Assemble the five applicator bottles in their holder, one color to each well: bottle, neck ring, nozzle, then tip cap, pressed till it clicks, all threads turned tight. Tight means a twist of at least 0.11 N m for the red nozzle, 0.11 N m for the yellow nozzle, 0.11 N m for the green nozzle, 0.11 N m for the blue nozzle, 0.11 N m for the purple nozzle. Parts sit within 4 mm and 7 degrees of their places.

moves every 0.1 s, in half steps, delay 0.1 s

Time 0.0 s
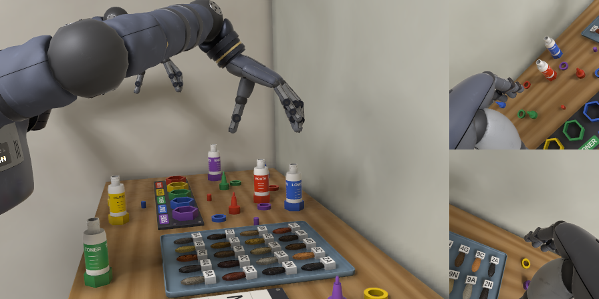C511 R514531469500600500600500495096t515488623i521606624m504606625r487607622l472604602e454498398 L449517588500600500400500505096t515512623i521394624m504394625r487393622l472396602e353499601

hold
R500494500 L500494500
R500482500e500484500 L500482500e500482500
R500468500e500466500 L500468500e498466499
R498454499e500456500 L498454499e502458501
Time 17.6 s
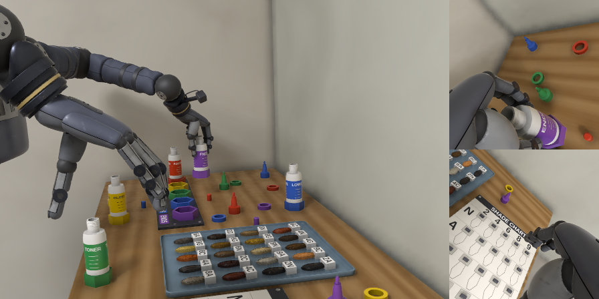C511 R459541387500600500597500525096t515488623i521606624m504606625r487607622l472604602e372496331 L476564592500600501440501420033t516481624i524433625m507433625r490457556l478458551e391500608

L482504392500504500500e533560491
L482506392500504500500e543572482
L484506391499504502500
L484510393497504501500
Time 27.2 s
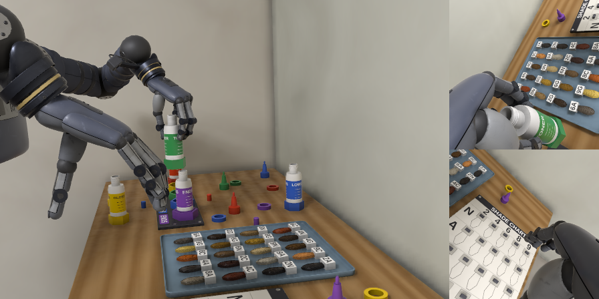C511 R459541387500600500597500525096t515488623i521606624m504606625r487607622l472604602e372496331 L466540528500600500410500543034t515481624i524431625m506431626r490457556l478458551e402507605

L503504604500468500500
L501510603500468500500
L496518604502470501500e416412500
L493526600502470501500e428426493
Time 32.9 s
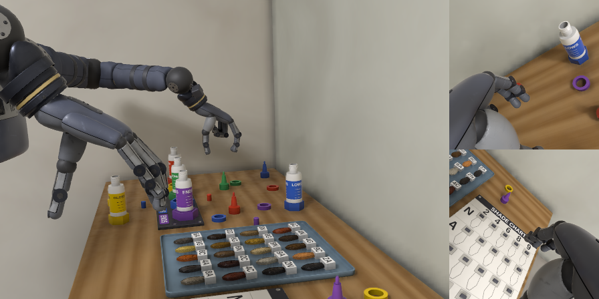C511 R459541387500600500597500525096t515488623i521606624m504606625r487607622l472604602e372496331 L497560575499600499405499467062t515492625i524415625m506415626r490460566l478461559e405509604

L596502462
L594506461
L594506463501498498500
L594508463
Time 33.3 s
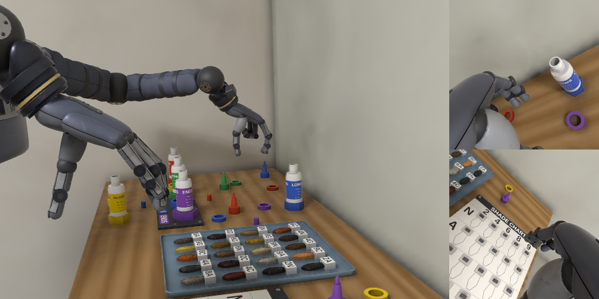C511 R459541387500600500597500525096t515488623i521606624m504606625r487607622l472604602e372496331 L518561567499600499406499467062t515492625i524415625m506415626r490460566l479461560e425518593

L591508464
L583508468
L568506475
L537504487
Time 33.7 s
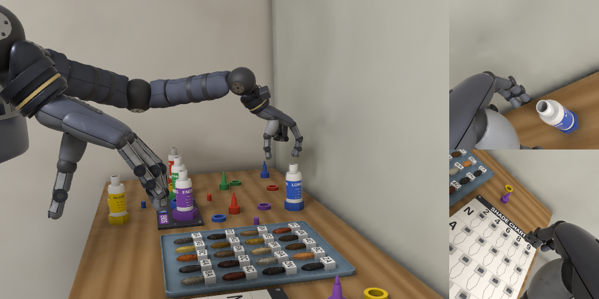C511 R459541387500600500597500525096t515488623i521606624m504606625r487607622l472604602e372496331 L537562559499600500406499467062t515492625i524415625m506415626r490460566l479461560e440521579

L511502498
hold
hold
hold
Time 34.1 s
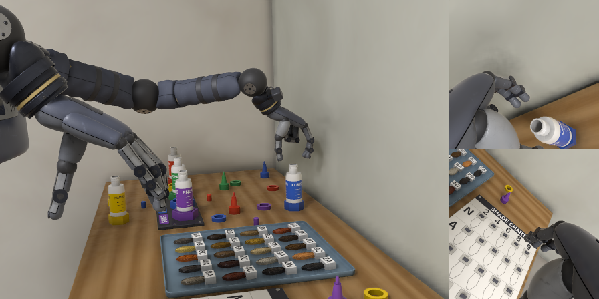C511 R458541387500600500597500525096t515488623i521606624m504606625r487607622l472604602e372496331 L540563558500600500406500467062t515492625i524415625m506415626r490460566l479461560e441521578

hold
L501542498t500496500i499505500m500505500
L500580500e497524492
L498582499t500496500i500505500m500505500
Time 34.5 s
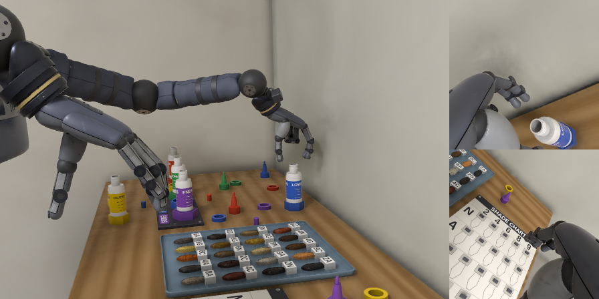C511 R459541387500600500597500525096t515488623i521606624m504606625r487607622l472604602e372496331 L540569558500600500406500467058t515490625i524417625m506417626r490460566l479461560e441524577

L500556500t500496500i500505500m500506500
L500534500t500496500i500505500m500506500
L500518500t500496500i500505500m500506500
Lt500496500i500505500m500506500
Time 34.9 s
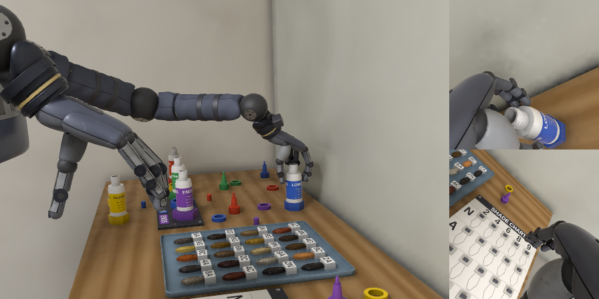C511 R459541387500600500597500525096t515488623i521606624m504606625r487607622l472604602e372496331 L540579558500600500406500467046t515485625i524424625m506424626r490460566l479461560e440527575

L498502499t500496500i500505500m500506500
Lt500495500i500505500m500506500
L500500500t500495500i500505500m500506500
Lt500500499i500505500m500501499
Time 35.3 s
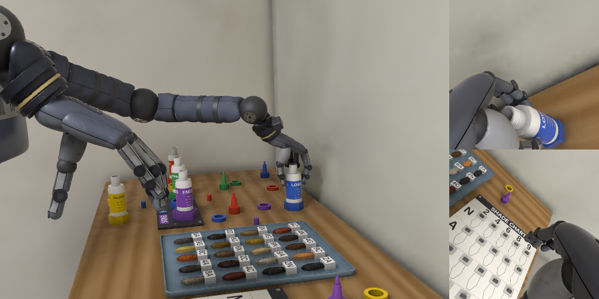C511 R459541387500600500597500525096t515488623i521606624m504606625r487607622l472604602e372496331 L540580558500600500406500467037t515482625i524430625m506431626r490460566l479461560e440527576

Lt500494499i500502500m500503499
Lt501484497i499504499m500507497r500499498l500500498
Lt502475494i499508497m500511496r500500497
L497494501t502475494i499510497m500512496r500500497l501500497
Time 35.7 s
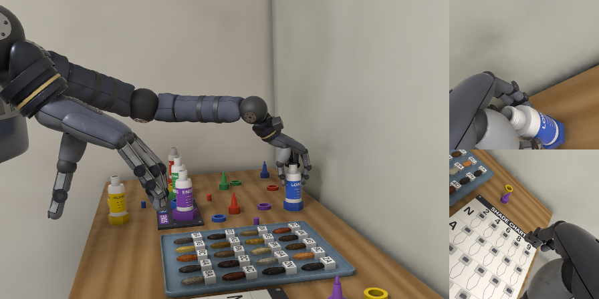C511 R459541387500600500597500525096t515488623i521606624m504606625r487607622l472604602e372496331 L540580558500600500406500467034t515480624i524431625m506431626r490460564l479460558e440527575

L493470502500496500500i499511497m500513495r500500497
L487442501500492500500r500500497l501500498
L473430504500490500500r500500497l500500498
L455434506500492500500r500500497l500500498
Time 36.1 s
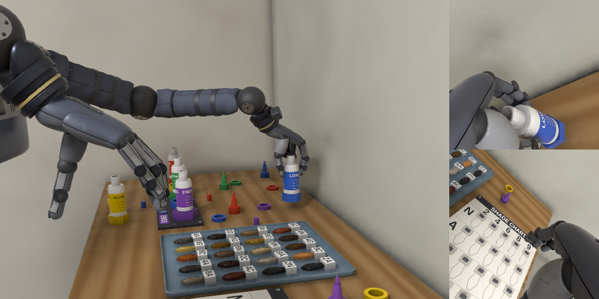C511 R459541387500600500597500525096t515488623i521606624m504606625r487607622l472604602e372496331 L537570558500600500407500462034t515480624i524431625m506431625r490460561l479460556e438524579

L436446510500492500500
L421460510499492502500r500499497l500499498e451478554
L408474511499492502500
L402486514499490502500
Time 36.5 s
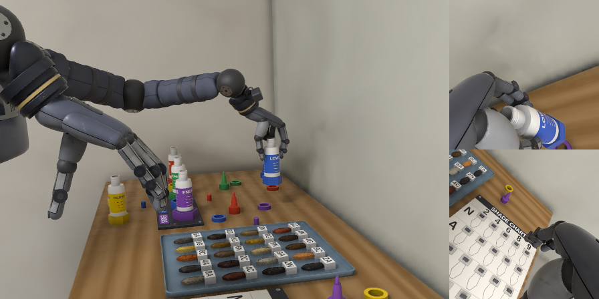C511 R459541387500600500597500525096t515488623i521606624m504606625r487607622l472604602e372496331 L521561560501600500410501457034t515480624i524431625m506431625r491459558l479460553e428520590

L401496513499490502500r499499499l500499498
L399504512499492502500
L399510512499492502500
L401514513499492502500r500499499
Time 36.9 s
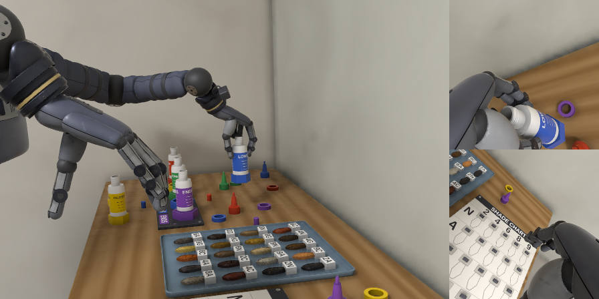C511 R459541387500600500597500525096t515488623i521606624m504606625r487607622l472604602e372496331 L500561563501600500413501451034t515480624i524431625m506431625r490458557l478459551e413516600

L401518511499490502500
L401522511499490502500
L403526512499492502500
L408526511499492502500
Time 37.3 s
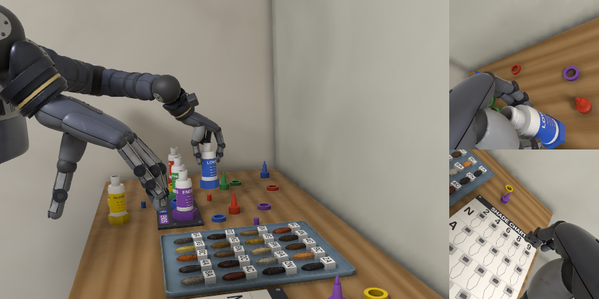C511 R459541387500600500597500525096t515488623i521606624m504606625r487607622l472604602e372496331 L479565566501600500417501445034t515480624i524431625m506431625r490458556l478459551e398507607

L418524511499492502500
L434520509499492502500
L462512504
L487504501
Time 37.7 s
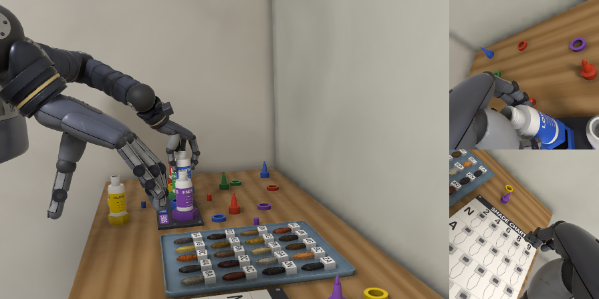C511 R458541387500600500597500525096t515488623i521606624m504606625r487607622l472604602e372496331 L465570567500600500420500441034t515480624i524431625m506431625r490458556l478459551e389498608

hold
hold
hold
L500500500
L500504500
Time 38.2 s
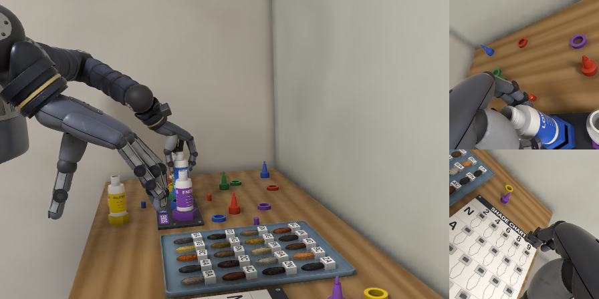C511 R459541387500600500597500525096t515488623i521606624m504606625r487607622l472604602e372496331 L464570568500600500419500441034t515480624i524431625m506431625r490458556l478459551e389498608

L498510499
L498512499
L500512500
L500512500
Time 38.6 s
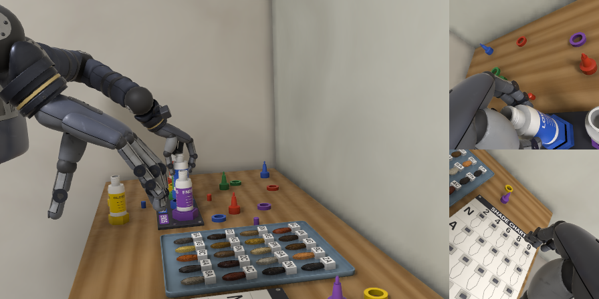C511 R459541387500600500597500525096t515488623i521606624m504606625r487607622l472604602e372496331 L464572567500600500419500441034t515480624i524431625m506431625r490458556l478459551e390499608

L498512499
L498510499
L500510500
L500512500
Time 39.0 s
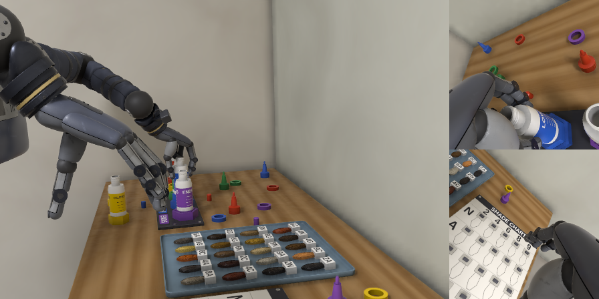C511 R459541387500600500597500525096t515488623i521606624m504606625r487607622l472604602e372496331 L464574567500600500419500441034t515480624i524431625m506431625r490458556l478459551e390500608

L500512500
L500510500
L500510500
L500512500
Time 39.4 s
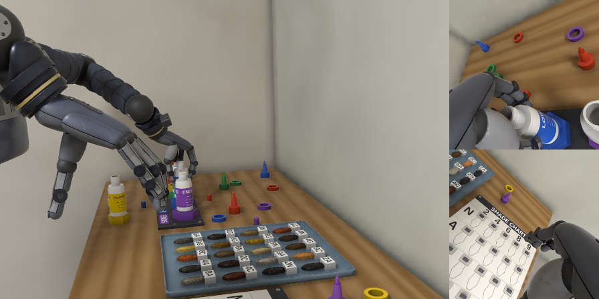C511 R459541387500600500597500525096t515488623i521606624m504606625r487607622l472604602e372496331 L464577567500600500419500441034t515480624i524431625m506431625r490458556l478459551e391501608

L500510500
L500506500
hold
hold
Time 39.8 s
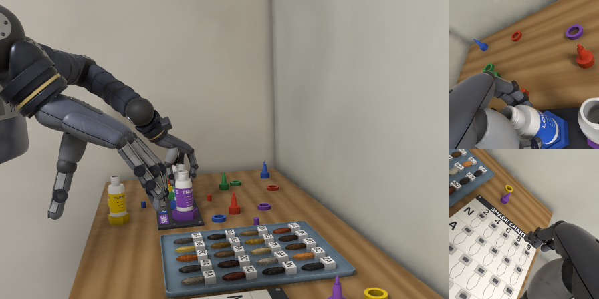C511 R459541387500600500597500525096t515488623i521606624m504606625r487607622l472604602e372496331 L464578567500600500419500441034t516480624i524431625m506432625r490458556l478459551e391502608

L499502502t501483496i499508498m499509497r500499500
Lt500495499i500502499m500503499r500499500
Lt500501500i500499500m500499500r500501500
Lt500502500i500497500m500497500r500501500
L500496500t500503500i500496500m500496500
L500486500500504500500t500504500i500495500m500495500
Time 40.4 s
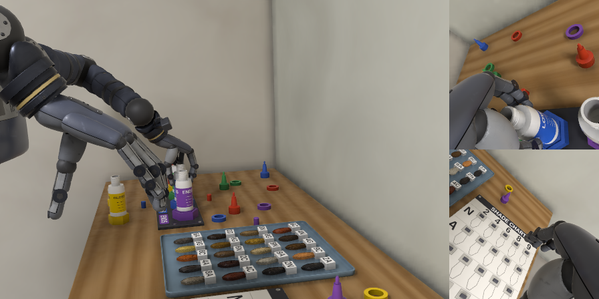C511 R459541387500600500597500525096t515488623i521606624m504606625r487607622l472604602e372496331 L464578568500600500420499441040t515483624i524428625m506429625r490458556l478459551e391502608

L500464500501526498500t500511500i500487500m500486500r500502503l501502502
L501446498501552498500t500508500r500501506l500502505
L498434493500566500500t500505500r500501505l500501504
L496430483500568500500i499497500r500500503l500501503e446434494
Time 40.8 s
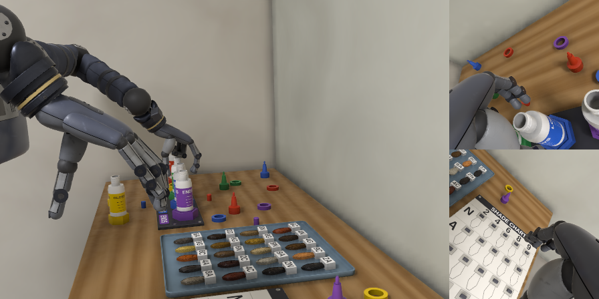C511 R459541387500600500597500525096t515488623i521606624m504606625r487607622l472604602e372496331 L464568567500600500405500469061t515492624i524416625m506415625r490460561l478461555e383489608

L494438466500568500500r500500502l500500502e460452493
L492452448498566499500r500500502
L485468428498566499500r500500502l501500502
L479478415500568500500r500500502l501500502
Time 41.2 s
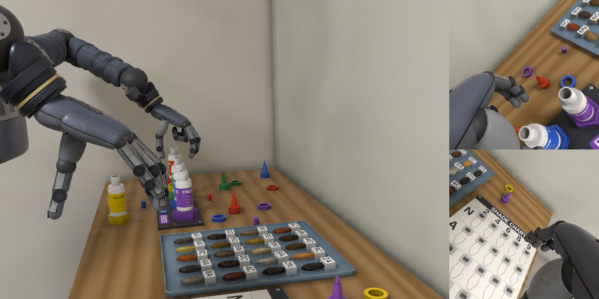C511 R459541387500600500597500525096t515488623i521606624m504606625r487607622l472604602e372496331 L462557556500600500402500518062t515492624i523415625m506415625r490460564l478461557e378482607

L469488415500568500500r500500502
L459496424500568500500r500500502l500500502
L448504446500568500500l500500501
L440510466499568502500
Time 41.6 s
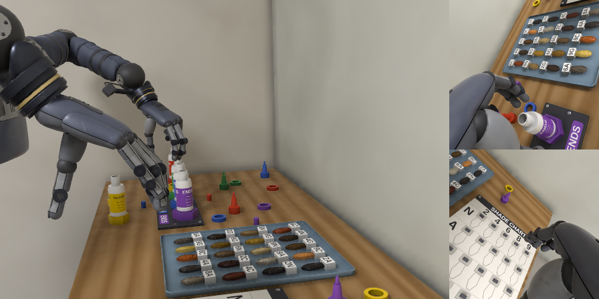C511 R459541387500600500597500525096t515488623i521606624m504606625r487607622l472604602e372496331 L454556540500600501423500564062t515492624i523415625m506415625r490460566l479461560e380482607

L432514488499564502500e478478496
L422518506499562502500e465482495
L417520521500564500500e455486493
L414522533500566500500
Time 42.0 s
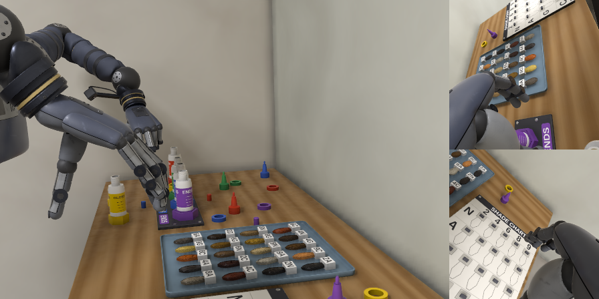C511 R459541387500600500597500525096t515488623i521606624m504606625r487607622l472604602e372496331 L438559540501600501461500592062t515492624i523415625m506415625r490460566l479461560e373478606

L420520535499568502500
L432516532499566502500
L457510522499546502500
L483506511
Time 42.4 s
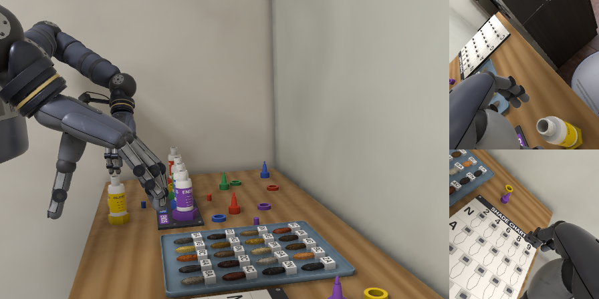C511 R459541387500600500597500525096t515488623i521606624m504606625r487607622l472604602e372496331 L424562546501600499503501600062t515492624i523415625m506415625r490460566l479461560e368477605

L497504503501504503500
L497502501
hold
hold
hold
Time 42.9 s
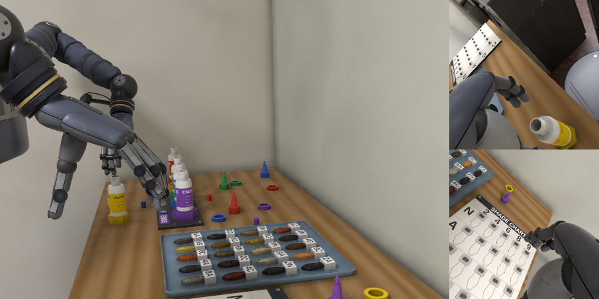C511 R459541387500600500597500525096t515488623i521606624m504606625r487607622l472604602e372496331 L424563547500600500505500600062t515492624i523415625m506415625r490460566l479461560e369477605

L499500502
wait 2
L500542500t500497500i500503500m500503500
L500582500t500494500i500506500m500505500
L501580498m500505500
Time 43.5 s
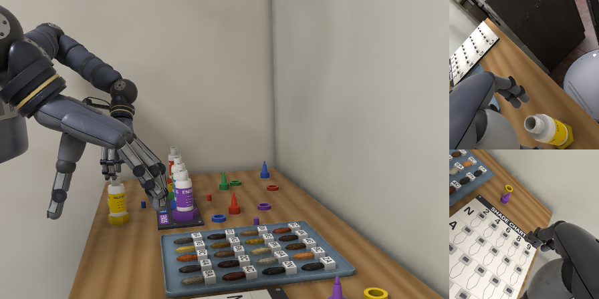C511 R458541387500600500597500525096t515488623i521606624m504606625r487607622l472604602e372496331 L423571547500600500505500600057t515490624i523418625m506417625r490460566l479461560e373481607

L500554500t500495500i500505500m500505500
L498532499t500496500i500505500m500505500
L498516499t500496500m500505500
L500506500t499496500i500504500m500505500
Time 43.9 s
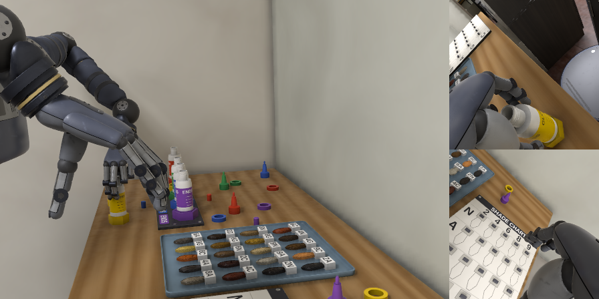C511 R459541387500600500597500525096t515488623i521606624m504606625r487607622l472604602e372496331 L423580547500600500505500600045t516484624i523424625m506424625r490460566l479461560e377485608

L500502500t499496500i500504500m500505500
Lt500496500i500504500m500505500
L500500500t500496500i500504500m500505500
Lt500501500i500504500m500501500
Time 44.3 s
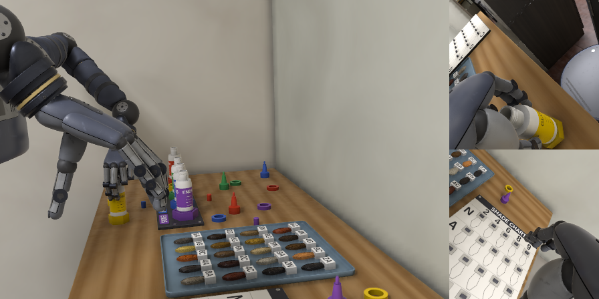C511 R459541387500600500597500525096t515488623i521606624m504606625r487607622l472604602e372496331 L424580547500600500505500600037t515481624i523429625m506429626r490460566l479461560e377485608

Lt500499500i500499500m500501500
Lt501490498i500502499m500504498r500500499l500500499
Lt502480496i499506499m500509497r500500497l500500497
Lt502476494i499511498m500511496l501500497
L500500500t501478495r500500497
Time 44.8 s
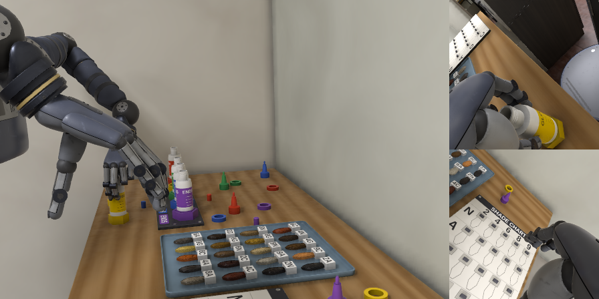C511 R459541387500600500597500525096t515488623i521606624m504606625r487607622l472604602e372496331 L424580547500600500505500600034t515479624i523429625m506430625r490460564l479461558e377485608

Li499512497m500513496r500500497l501499498
L501500498l500500498
Lt502478494m499512496r500500497l500500498
Lr500500497l500500498
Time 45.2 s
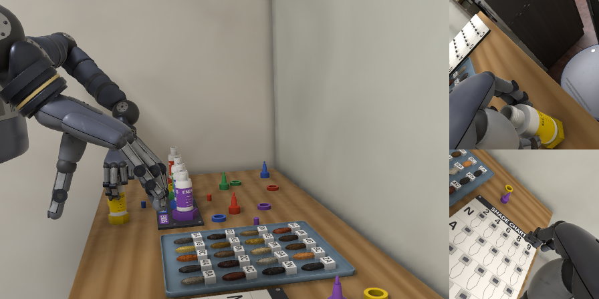C511 R459541387500600500597500525096t515488623i521606624m504606625r487607622l472604602e372496331 L424580546500600500505500600034t515479624i524430625m507430625r491460561l479461555e378485608

hold
Lr500499497l500499498
L500480504500492500500
L502448511500478500500
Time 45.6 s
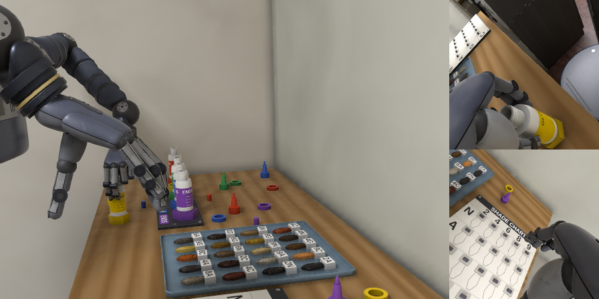C511 R459541387500600500597500525096t515488623i521606624m504606625r487607622l472604602e372496331 L424580546500600500504500600033t515479624i524430625m506430625r491459558l479460553e376484608

L501428526500466500500r499499499l500499499
L502428546500464500500
L506440569500464500500
L510456590500464500500r500498499l500499499
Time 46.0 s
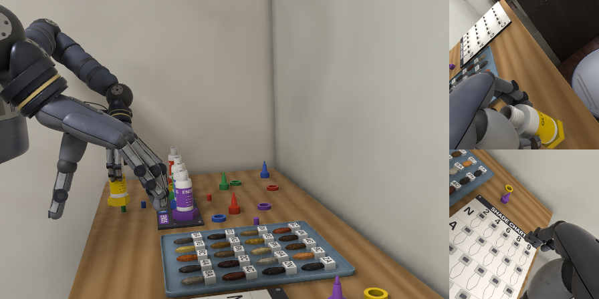C511 R458541387500600500597500525096t515488623i521606624m504606625r487607622l472604602e372496331 L424565554500600500481500598033t515478624i524430625m506430625r490458556l478459551e362471602

L518474603500462500500
L525488608500462500500
L533500607500464500500
L544508603502464501500
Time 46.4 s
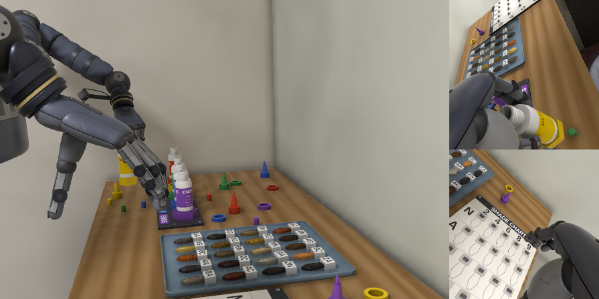C511 R459541387500600500597500525096t515488623i521606624m504606625r487607622l472604602e372496331 L429560576501600500454501589033t515479624i524430625m506430625r490457556l478458551e355470600

L553514596502464501500
L562518588500464500500
L571524583500464500500
L575526576502464501500
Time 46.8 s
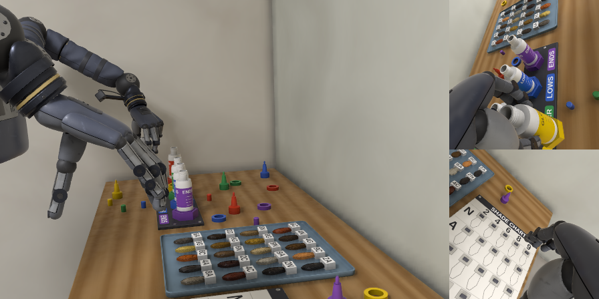C511 R459541387500600500597500525096t515488623i521606624m504606625r487607622l472604602e372496331 L440564596500600499432501573033t515479624i524430625m506430625r490457556l478458551e362477604

L575526568503464499500
L566526558503462499500
L547520540503470499500
L521508517
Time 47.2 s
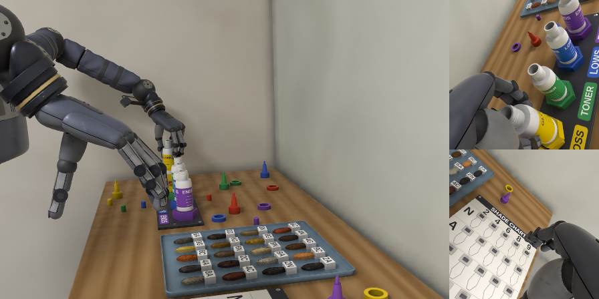C511 R459541388500600500597500525096t515488623i521606624m504606625r487607622l472604602e372496331 L455569611500600500415500552033t515479624i524430625m506430625r490457556l478458551e371483607

hold
L499498497500500500500
L499500497
hold
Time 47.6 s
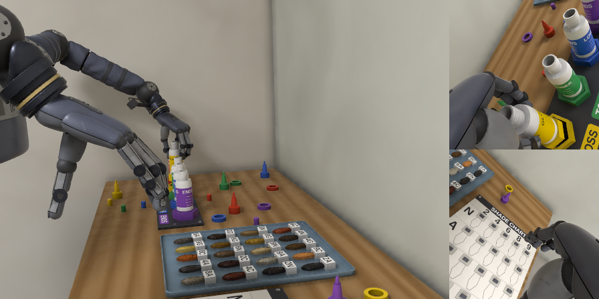C511 R458541387500600500597500525096t515488623i521606624m504606625r487607622l472604602e372496331 L457570612500600500413500549033t515479624i524430625m506430625r490457556l478458551e371483607

hold
hold
L499504497
L499508497
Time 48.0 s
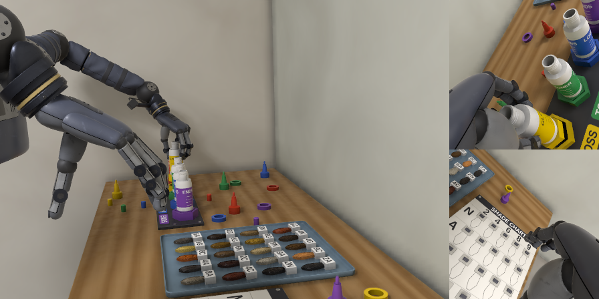C511 R459541387500600500597500525096t515488623i521606624m504606625r487607622l472604602e372496331 L457570611500600500413500549033t515479624i524430625m506430625r490457556l478458551e372483607

L501512498
L501512498500502500500
L501510498
L500510500
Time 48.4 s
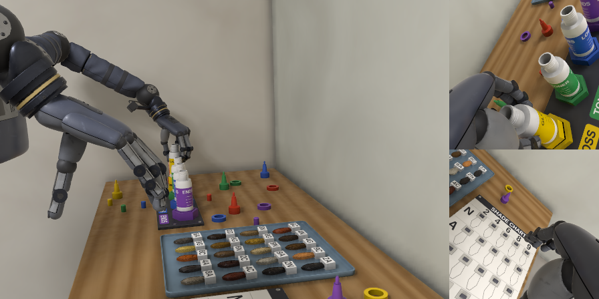C511 R459541387500600500597500525096t515488623i521606624m504606625r487607622l472604602e372496331 L457573611500600500414500550033t515479624i524430625m506430625r490457556l478458551e372484607

L500510500
L500510500
L500512500
L500512500
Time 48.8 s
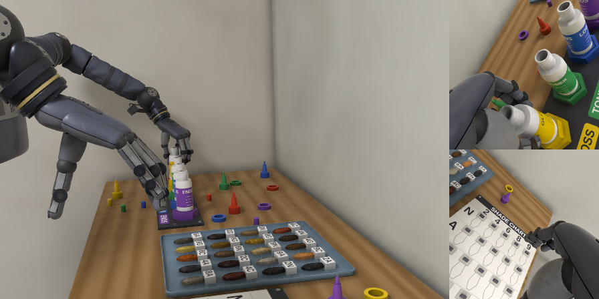C511 R459541387500600500597500525096t515488623i521606624m504606625r487607622l472604602e372496331 L457575611500600500414500550033t515479624i524430625m506430625r490457556l478458551e373485608

L500510500
L500510500
L500512500
L500510500
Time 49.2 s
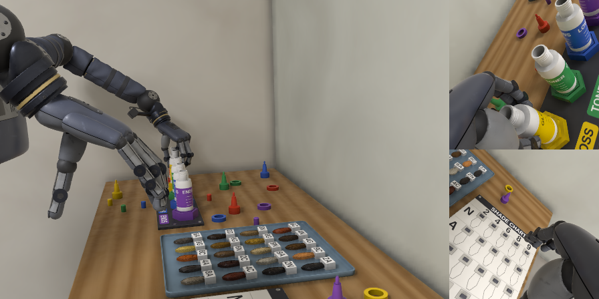C511 R459541387500600500597500525096t515488623i521606624m504606625r487607622l472604602e372496331 L457577611500600500414500550033t515479624i524430625m506430625r490457556l478458551e374486608

hold
hold
L500504500t501484497i499508498m500508498
Lt500495499i500502499m500502499
Lt500501500i500499500m500499500
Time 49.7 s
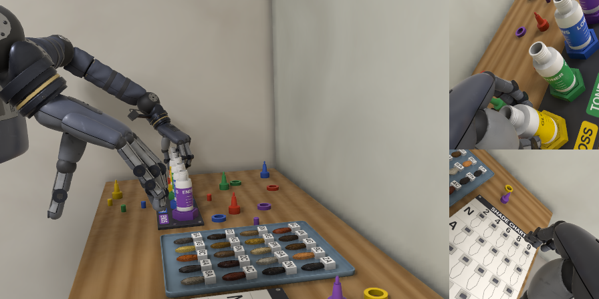C511 R458541387500600500597500525096t515488623i521606624m504606625r487607622l472604602e372496331 L457578611500600500414500550034t515479624i524430625m506430625r490457556l478458551e375487608

Lt500502500i500498500m500498500
L500498500t500503500i500497500m500497500
L500486500500498500500t500504500i500495500m500495500
L504460501500492500500t500509500i500490500m500489500r500501502l500501501
